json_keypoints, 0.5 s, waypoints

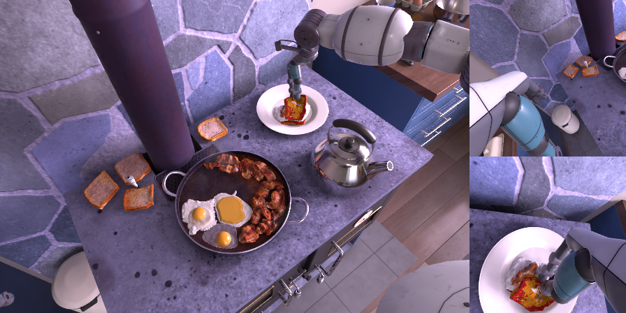R 848 -410 97, -37 22 -90, 78 -46 -43, 0, tips 20 41 153, 33 57 153, 8 59 153. L 515 482 334, 0 0 -100, -100 0 0, 119, tips 21 14 152, 30 -130 154, 6 -130 154. Base. Camera 268 185 839, 52 -28 -80, -56 -82 -7
{"right": {"points": [892.5, -437.2, 205.2, 840.7, -405.8, 101.1, 856.3, -415.1, 92.5], "thumb": [19.6, 41.0, 153.1], "index": [32.6, 56.7, 152.9], "middle": [8.1, 59.1, 153.1]}, "left": {"points": [514.7, 481.7, 454.0, 445.1, 481.7, 334.0, 584.1, 481.6, 334.0], "thumb": [21.4, 13.5, 151.9], "index": [29.9, -129.6, 153.6], "middle": [5.7, -130.1, 154.5]}, "base": [0.0, 0.0, 0.000]}

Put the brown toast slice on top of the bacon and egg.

{"right": {"points": [909.3, -448.3, 177.5, 857.7, -416.7, 73.4, 873.4, -426.0, 64.8], "thumb": [23.3, 63.9, 145.6], "index": [30.4, 50.4, 150.1], "middle": [7.8, 51.8, 148.8]}, "left": {"points": [514.9, 481.6, 453.9, 445.4, 481.5, 334.0, 584.4, 481.5, 333.9]}, "base": [0.0, 0.1, 0.000]}
